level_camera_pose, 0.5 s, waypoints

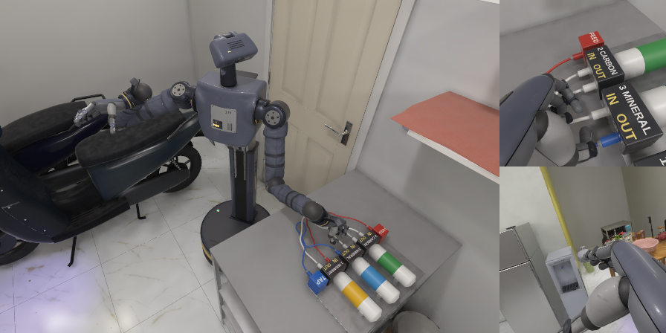R -538 560 821, -16 44 -89, -94 -35 -1, 96, tips 15 -12 123, 21 106 124, 4 106 125, -13 107 122, -28 104 102. L 378 987 638, 24 91 -35, -79 -3 -62, 11, tips 18 -29 107, 18 -65 108, 6 -44 71, -10 -41 62, -22 -40 56. Camera 1058, 1 67 74, 100 -1 0
R366640455484544411406465499096t500500500i500500500m500500500r500500500l500500500 L594747410524591465421497438011t500500500i500500500m500500500r500500500l500500500

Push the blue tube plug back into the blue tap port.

L570746393520590462420493441011t500500499m500500502r500500503l501501503
